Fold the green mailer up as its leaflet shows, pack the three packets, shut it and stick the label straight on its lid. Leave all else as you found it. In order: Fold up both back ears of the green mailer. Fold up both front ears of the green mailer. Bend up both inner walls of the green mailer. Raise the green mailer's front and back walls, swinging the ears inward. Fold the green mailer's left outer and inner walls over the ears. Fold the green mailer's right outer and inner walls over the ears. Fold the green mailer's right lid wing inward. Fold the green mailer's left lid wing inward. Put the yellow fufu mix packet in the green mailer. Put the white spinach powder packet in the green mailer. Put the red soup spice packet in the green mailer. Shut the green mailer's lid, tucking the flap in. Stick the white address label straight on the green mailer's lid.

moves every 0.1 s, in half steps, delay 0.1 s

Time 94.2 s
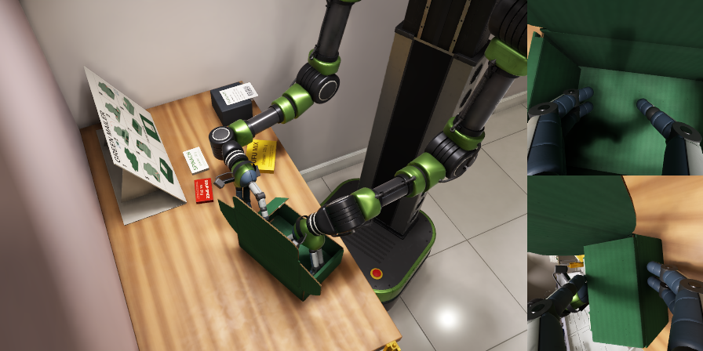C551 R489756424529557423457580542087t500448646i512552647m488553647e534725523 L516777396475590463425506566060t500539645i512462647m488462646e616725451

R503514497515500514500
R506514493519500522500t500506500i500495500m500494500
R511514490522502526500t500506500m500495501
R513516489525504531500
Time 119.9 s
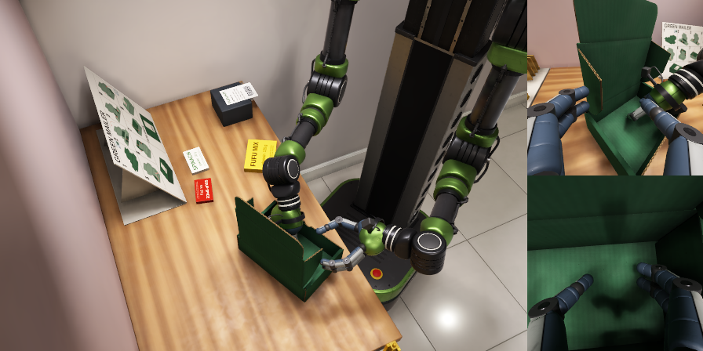C551 R500777411467590471425494566060t500460645i512538646m488538646e540725517 L531740391405529492492501600072t500545645i512456647m488456647e627726453

R503522505 L564500492501496498500
R502518507t500497501 L585500491501492498500
R507518520 L598500489503490497500
R510518540 L603500488503488497500
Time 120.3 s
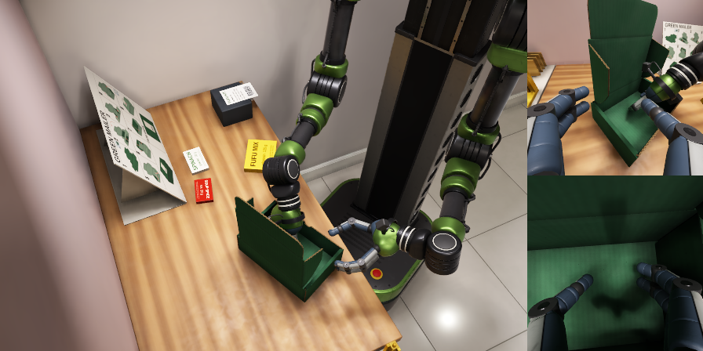C551 R500777411467590472426494566060t500460645i512538646m488538647e540725517 L539740390405530491490500600072t500545645i512456647m488456647e629726456

R514518555m500498501 L594500490503488497500
R516516564 L578500494501490496500
R513506553t500501500m500501501 L552500497
R509490536t500499500i500499500m500502500
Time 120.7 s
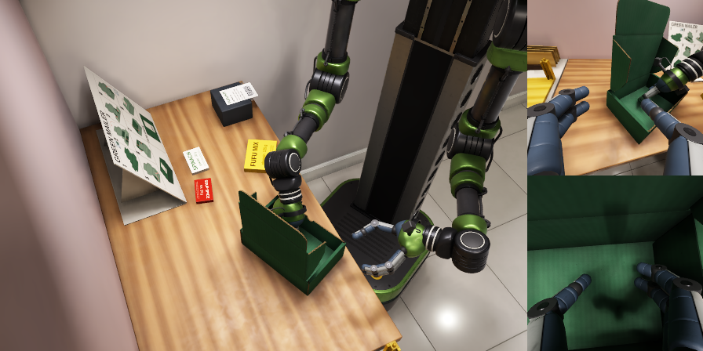C551 R501777416467590471425494566062t500457646i512538646m488534647e543726522 L554740388406531485484499599072t500545645i512456647m488456647e632727462

R504468518t500504500i500496500m500500499
R500446506t500509499i500493500m500497499
R501430504t500503499i500501500m500503500
R503426505
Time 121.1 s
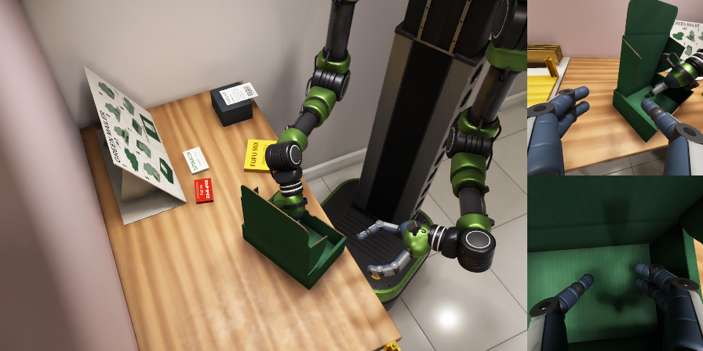C551 R502774420468590472425494566056t500461646i512535646m488534646e544726525 L557741388407532484483499599072t500545645i512456647m488456647e632727463

R506418508t500498500
R513410514
R527416532
R543432551
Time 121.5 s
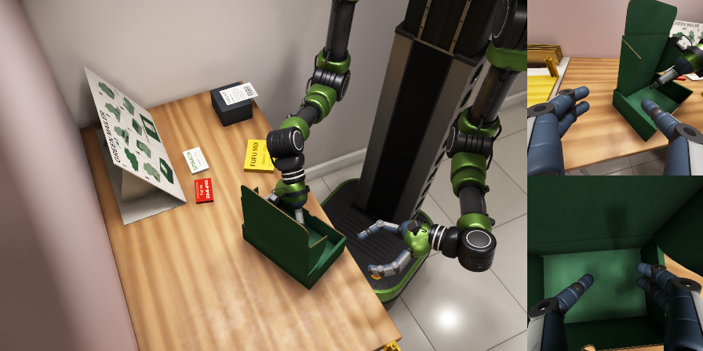C551 R503760421468590472425494566059t500461645i512537646m488537647e544726525 L557741388407532484483499599072t500545645i512456647m488456647e632726463

R551452559
R549468556
R535482540
hold
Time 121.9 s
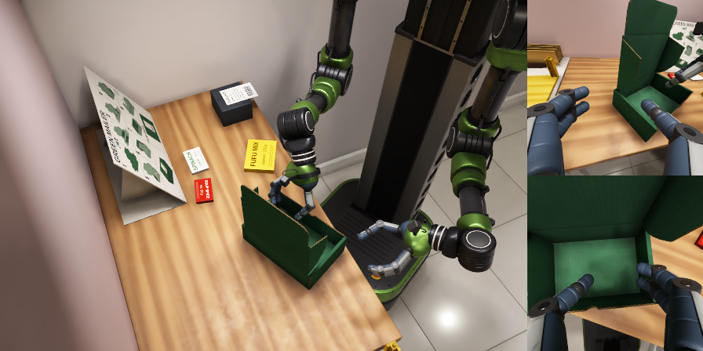C551 R510752429468590472425494566059t500461645i512537646m488537647e547727532 L557740388407532484483499599072t500545645i512456647m488456647e632726463

hold
hold
hold
hold
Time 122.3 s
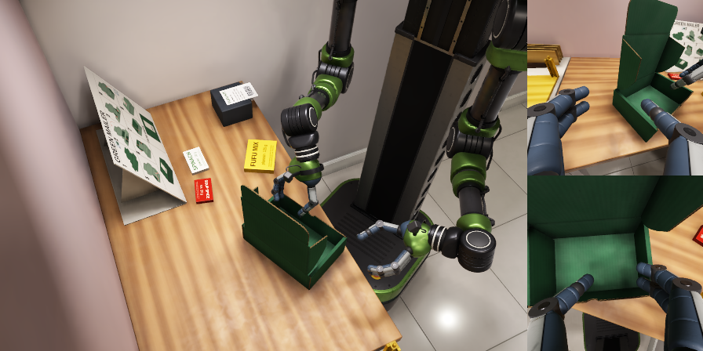C551 R512751431468590472425494566059t500461645i512537646m488537647e548727534 L557741388407532484483499599072t500545645i512456647m488456647e632726463

hold
hold
R501498504 L501498502
R502496507 L503498505
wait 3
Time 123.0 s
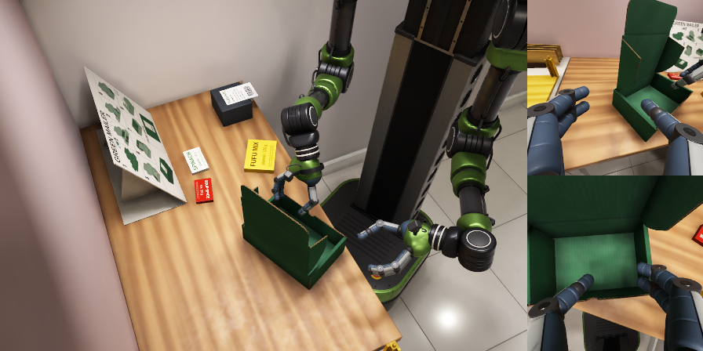C551 R512751431468590472425494566059t500461645i512537646m488537647e548726535 L557740388407532484483499599072t500545645i512456647m488456647e632726463

L501498502
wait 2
B498500500
B488500500
B474500500
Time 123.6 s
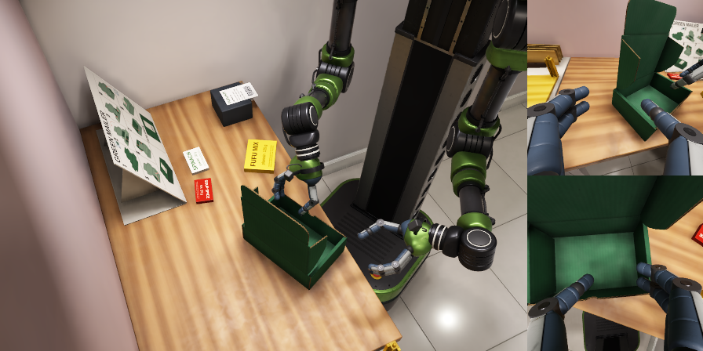C551 R512751432468590472425494566059t500461645i512537646m488537647e548726535 L558741388407532484483499599072t500545645i512456647m488456647e632726464

B465500500
B468500500
L505496505 B482500500
hold
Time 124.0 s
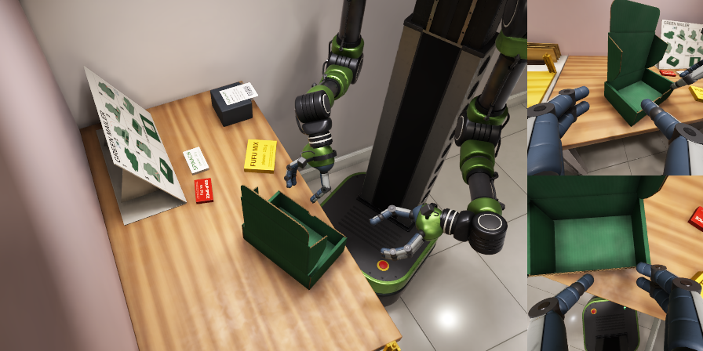C551 R522750443467590471425494566059t500461645i512537646m488537647e556726544 L567739400407532484483500599072t500545645i512456647m488456647e640726473

hold
hold
hold
hold
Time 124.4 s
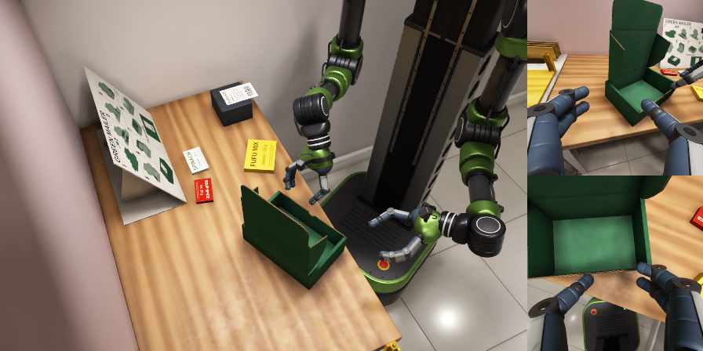C551 R519752440468591472425494566059t500461645i512537646m488537647e557727544 L565741397407533484483499599072t500545645i512456647m488456647e640726473

R508494510
hold
hold
hold
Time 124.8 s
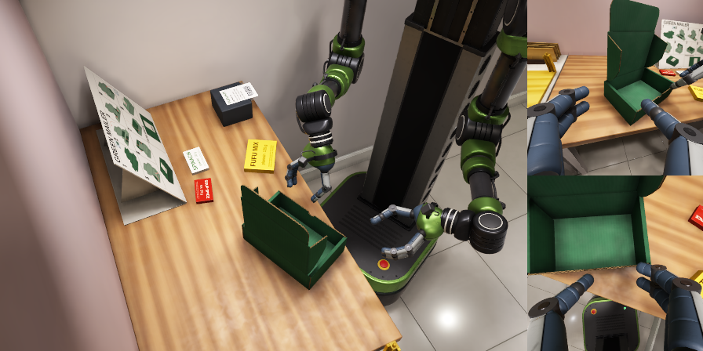C551 R521751442468590472425494566059t500461645i512537646m488537647e557726545 L566740399407532484483499599072t500545645i512456647m488456647e640726474

hold
hold
hold
hold
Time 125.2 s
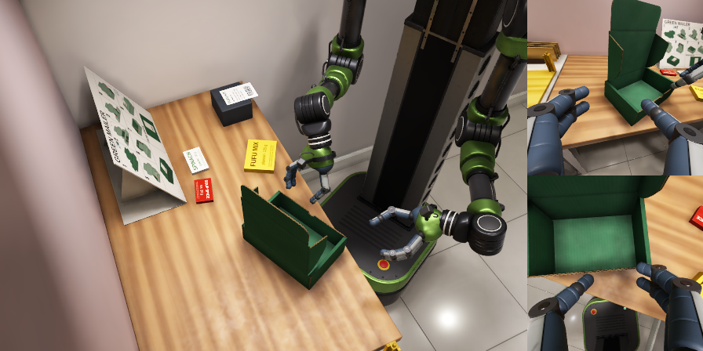C551 R520751441468590472425494566059t500461645i512537646m488537647e557726545 L566740398407532484483499599072t500545645i512456647m488456647e640726473

R504498507506500493500
R508498510512500485500
R512498518519502474500
R510498525526502465500
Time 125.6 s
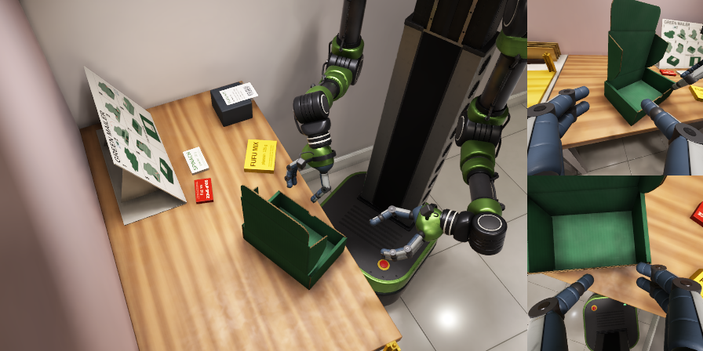C551 R521751442472593475425495566059t500461645i512537646m488537647e556727544 L566740398407532484483499599072t500545645i512456647m488456647e640726474

R487498540526506465500
R460498551522510471500
R423500564513516481500
R397502570507520489500t500496500i500505500m500504500
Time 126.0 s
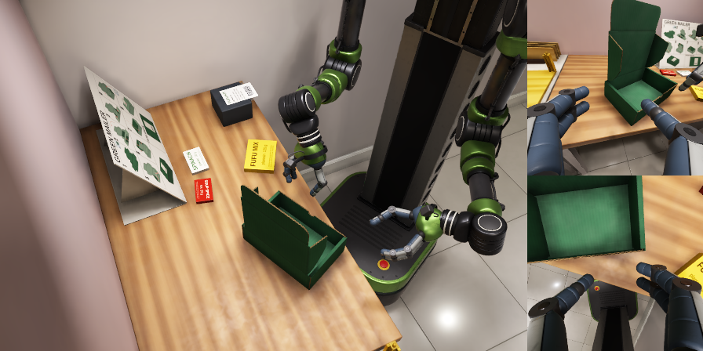C551 R519751448487598487427499568059t500461645i512537646m488537647e554726538 L566740398407532484483499599072t500545645i512456647m488456647e640726474

R379502576503522495500t500487500i500513500m500513500
R376504579502524499500t500480500i500520500m500520500
R394508582502530501500t500475500i500525500m500525500
R418512584502536501500t500476500i500525500m500522500
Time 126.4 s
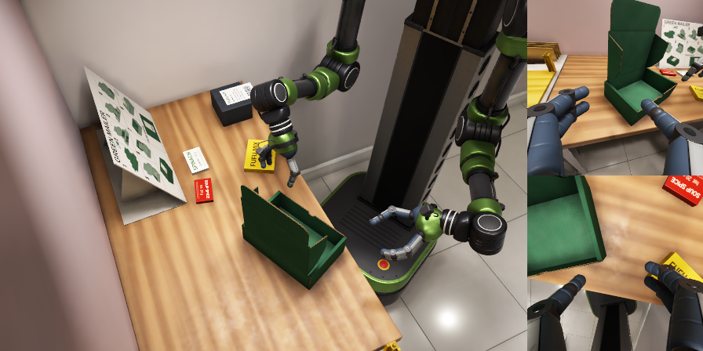C551 R504752458490599490434501575083t500449646i512549647m488549647e551726537 L566740398407532484483499599072t500545645i512456647m488456647e640726474

R447518583501544502500
R470520583501548502500m500509499
R484522583499552502500
R493522583499552502500t500499500
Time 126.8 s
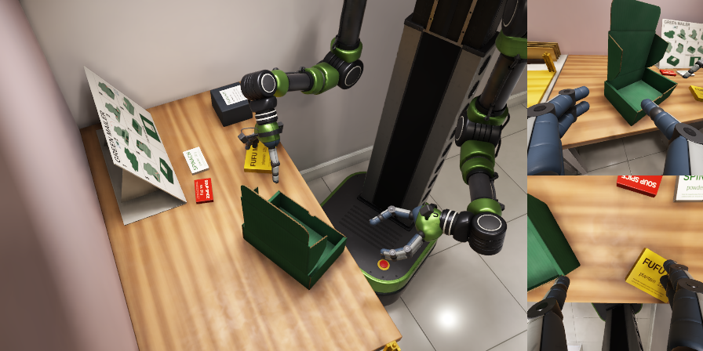C551 R493754470488599493451500587126t500426646i512574647m488572647e554727541 L566740398407532484483499599072t500545645i512456647m488456647e640726474

R495524583500554500500
R496524584502554501500
R496524584502554501500
R497524582501552502500
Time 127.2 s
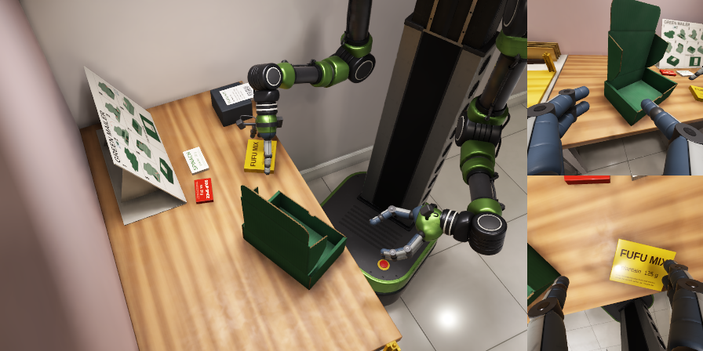C551 R491758485487599497480500598126t500425646i512574647m488574646e564726548 L566740398407532484483499599072t500545645i512456647m488456647e640726474

R497522574499546502500
R498518562499540502500
R499512543
hold
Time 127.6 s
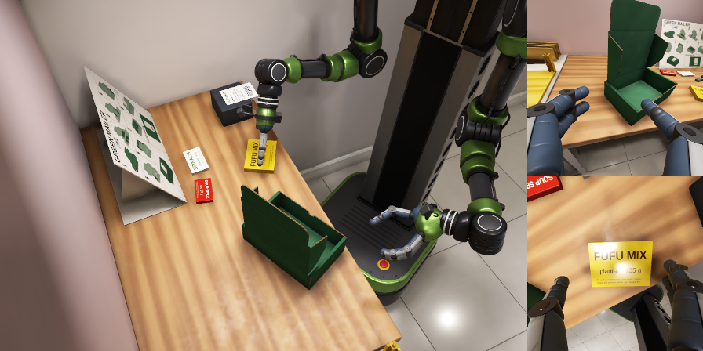C551 R491761495486599500502500600126t500425646i512574647m488574646e574724552 L566740398407532484483499599072t500545645i512456647m488456647e640726473

R499502510500506500500
hold
hold
hold
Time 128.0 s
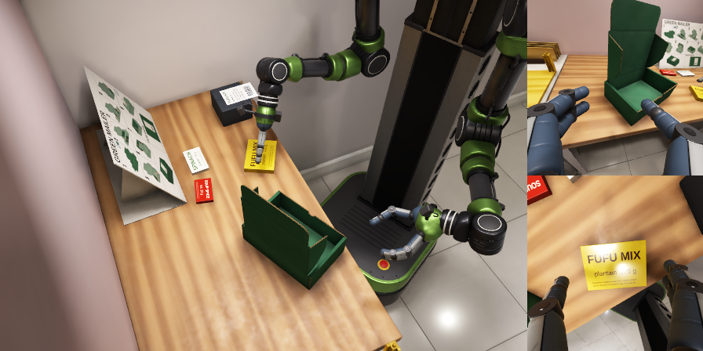C551 R491762498486599501509500600126t500425646i512574647m488574646e576724552 L566740398407532484483499599072t500545645i512456647m488456647e640726473

hold
Rt500496498i500504498m500505498
Rt500486492i500514492m500514493
Rt500478486i500523486m500522487
Rt500478484i500523484m500523485
Rt500485488i500516488m500516488
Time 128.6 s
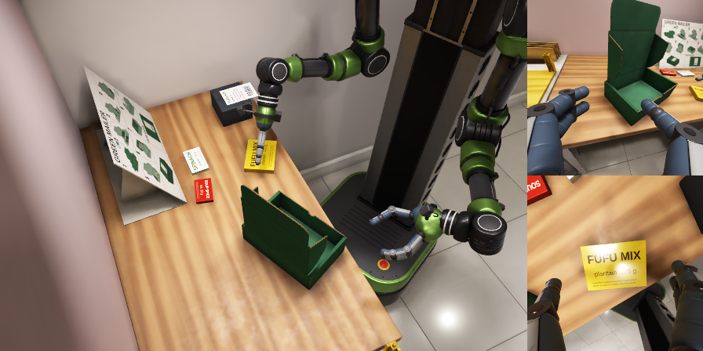C551 R491762498486599501509500600126t500416641i512582643m488583642e576724552 L566740398407532484483499599072t500545645i512456647m488456647e640726473

hold
hold
hold
R501510502t500505503i500495503m500495503
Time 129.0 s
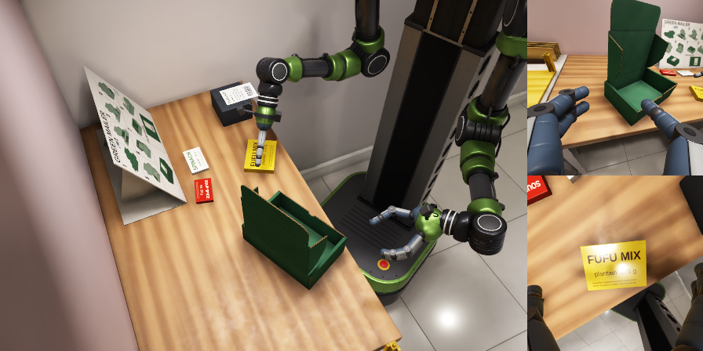C551 R491762498486599501509500600126t500398627i512601629m488602629e576724552 L566740398407532484483499599072t500545645i512456647m488456647e640726473

R500520500t500513509i500487508m500487508
R500528500t500513509i500487508m500487508
R500532500t500512508i500488508m500488508
R499534502t500512509i500489508m500489508
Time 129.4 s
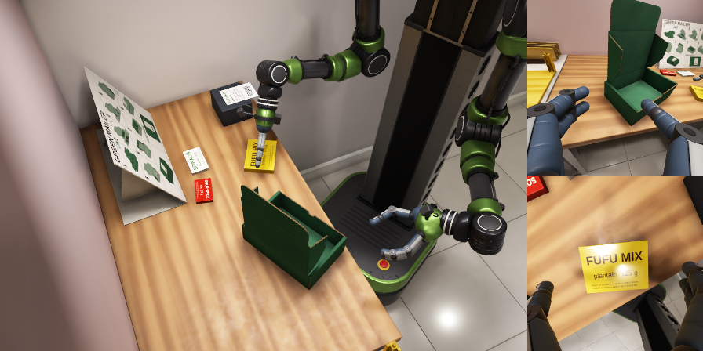C551 R491765497486599501509500600126t500410636i512590637m488590636e576724552 L566740398407532484483499599072t500545645i512456647m488456647e640726473

R499534502t500503502i500498502m500497502
R499534502t500504502i500496502m500496502
R502534501t500504503i500495503m500495503
R502534501t500504503i500494504
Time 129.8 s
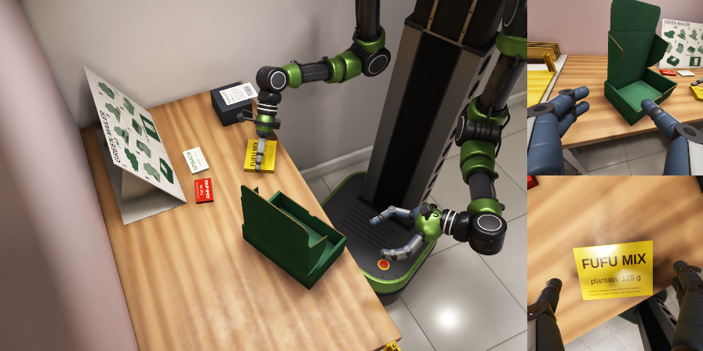C551 R490771497486599501509500600126t500417641i512583641m488583641e577724553 L566740398407532484483499599072t500545645i512456647m488456647e640726473

R502534501t500503502m500496503
R501530502m500497502
R501524502t500508502i500494502m500496502
R499516502i500492502m500494503
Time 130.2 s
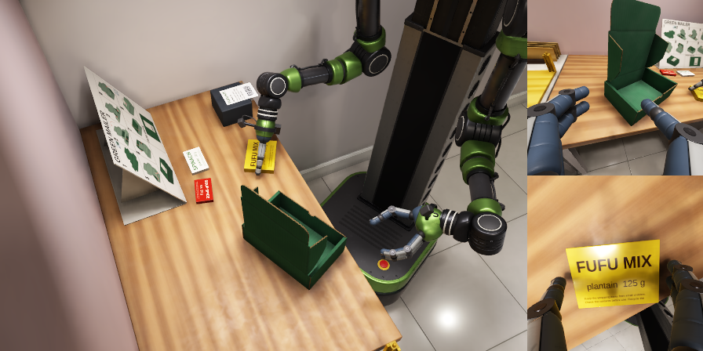C551 R490775497486599501509500600126t500421644i512578645m488579644e577724553 L566740398407532484483499599072t500545645i512456647m488456647e640726473

R499510502t500504501i500494501m500494502
Rt500506500i500494500m500495501
Ri500495500m500494500
Rt500500501i500499500m500495500
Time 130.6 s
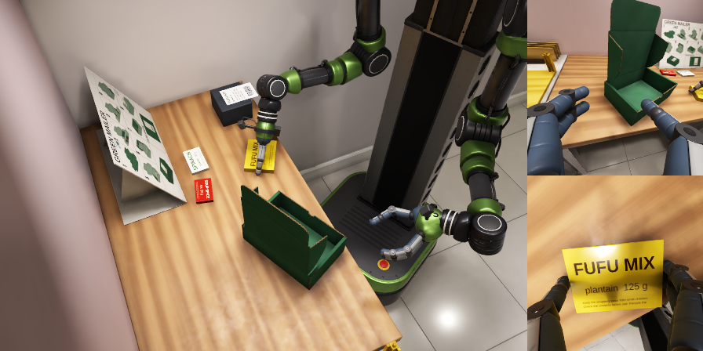C551 R490777497486599501509500600124t500429645i512570646m488571647e577724553 L566740398407532484483499599072t500545645i512456647m488456647e640726473

Rt500503501i500497501m500499500
Rt500508502i500494502m500498501
Rt500512502i500492502m500496502
R502490501t500511503i500491503m500493503
R502478501i500490503m500492503
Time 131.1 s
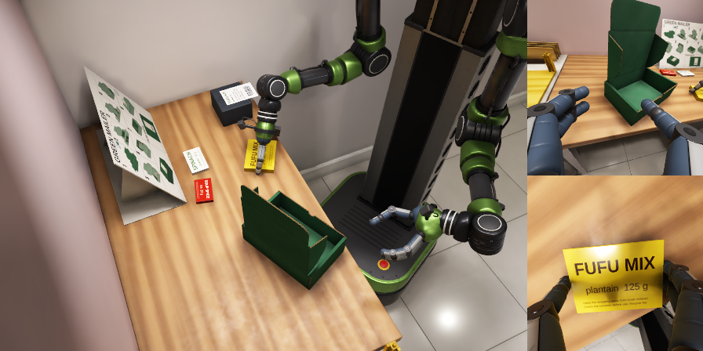C551 R490778497486599501509500600121t500432645i512570646m488571646e577724553 L566740398407532484483499599072t500545645i512456647m488456647e640726473

R502452501
R501434502t500508502
R501440502
hold
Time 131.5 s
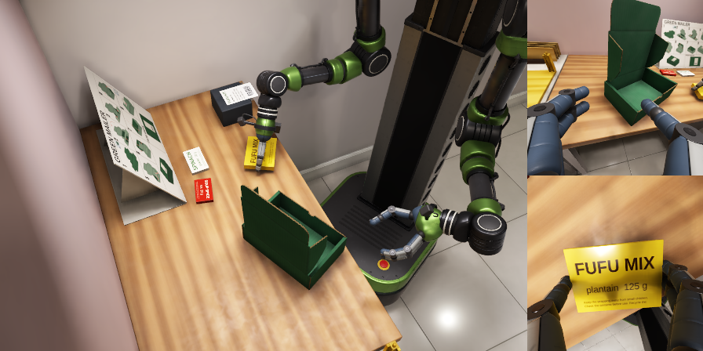C551 R490772497486599501509500600120t500432646i512569647m488569647e577724553 L566740398407532484483499599072t500545645i512456647m488456647e640726473

R501482502
hold
hold
hold
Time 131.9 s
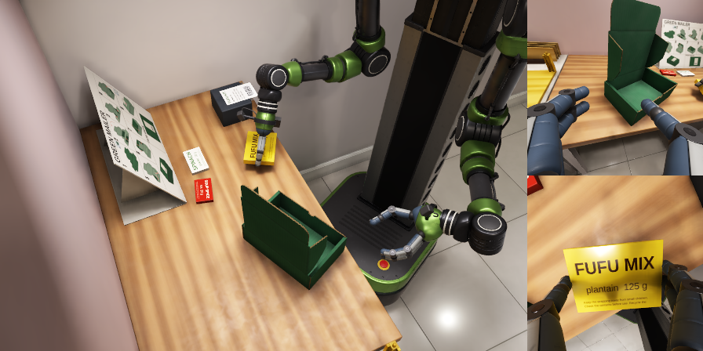C551 R490768497486599501509500600120t500432646i512568647m488569647e576724553 L566740398407532484483499599072t500545645i512456647m488456647e640726473

R502472501
R502446499
R505422483500494500500
R507418465500488500500
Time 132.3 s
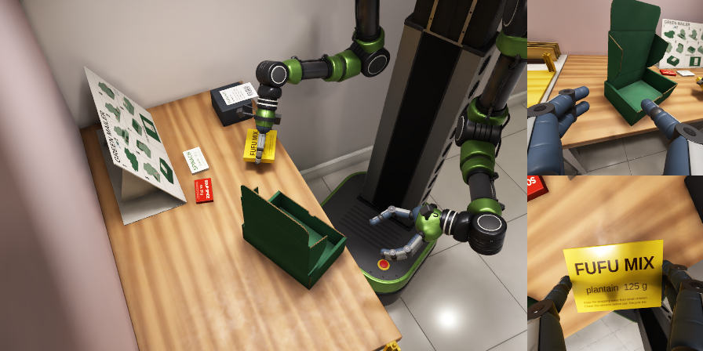C551 R490763497486599501509500600120t500432646i512568647m488569647e576724552 L566740398407532484483499599072t500545645i512456647m488456647e640726473

R510434455500474500500
R511456451500464500500
R511474449500454500500
R512484445500450500500
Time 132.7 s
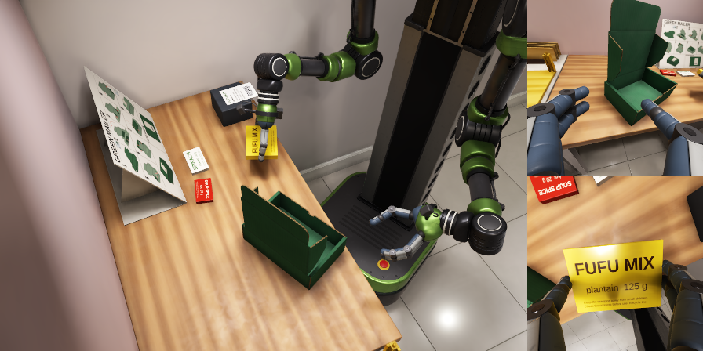C551 R491754491486599500499500600120t500432646i512568647m488569647e570725551 L566740398407532484483499599072t500545645i512456647m488456647e640726473

R512490439500448500500
R515492436500448500500
R516494432500448500500
R519496428500448500500
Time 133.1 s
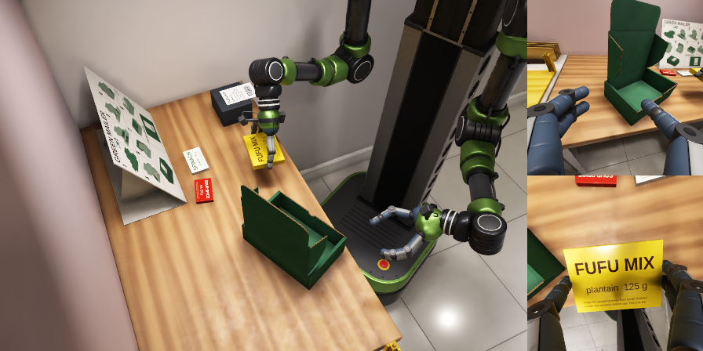C551 R493752481486599496469499595120t500432646i512568647m488569647e563726547 L566740398407532484483499599072t500545645i512456647m488456647e640726474

R522496425499448498500
R527498420499448498500
R539498407499456498500
R549498391500466500500
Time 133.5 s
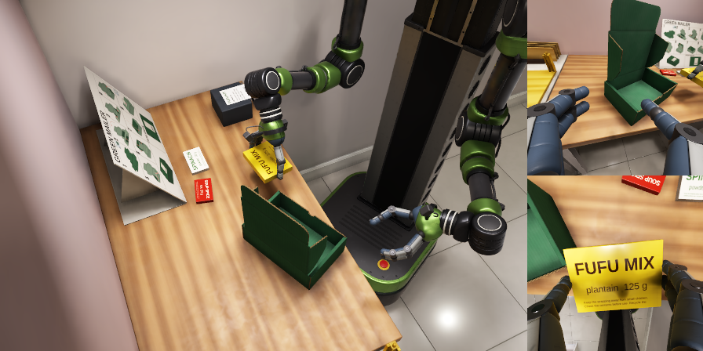C551 R497752469488599492444500583120t500432646i512568647m488569647e555727542 L566740398407532484483499599072t500545645i512456647m488456647e640726474

R563498380500474500500
R571500374500480500500
R577500373498482499500
R577502373498482499500
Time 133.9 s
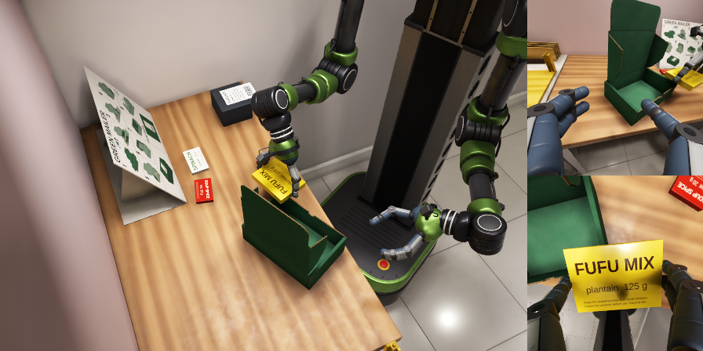C551 R505753451489599492433499574120t500432646i512568647m488569647e549726534 L566740398407532484483499599072t500545645i512456647m488456647e640726474

R571502372498482499500
R559504371498484499500
R528514371
R497530379498494499500
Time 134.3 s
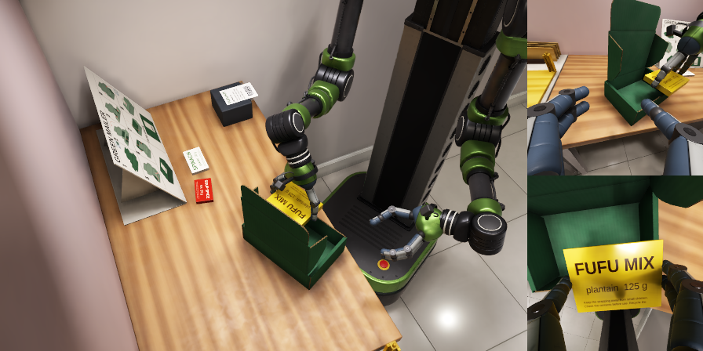C551 R516753431490599491426499568120t500432646i512568647m488569647e546724523 L566740398407532484483499599072t500545645i512456647m488456647e640726474

R482566411
R481598447
R487610478
R491602494
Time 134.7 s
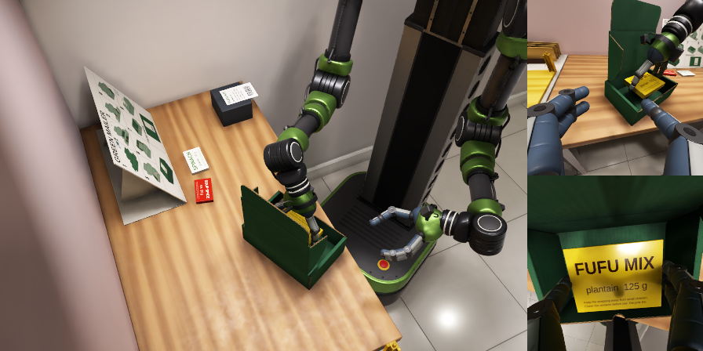C551 R514761417491599491425499566120t500432646i512568647m488569647e542720512 L566740398407532484483499599072t500545645i512456647m488456647e640726474

R496576501
R498552501
R499530502
R499516502t500507502i500494502m500495502
